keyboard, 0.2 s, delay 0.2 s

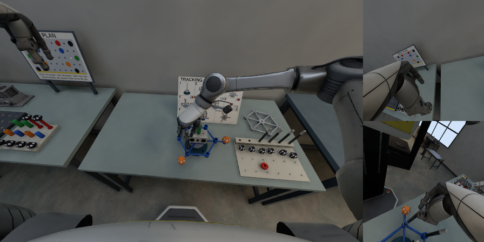R 35 460 305, 4 100 -5, -91 2 -42, 2, tips 17 43 134, 25 64 134, 6 58 130, -11 43 72. L -403 174 383, 0 100 0, 47 0 -89, 35, tips 13 -16 134, 16 -87 136, 7 -47 80, -11 -43 71. Base. Camera 1486, 0 77 64, 100 0 0

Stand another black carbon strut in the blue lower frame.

R> f8 w1 x2
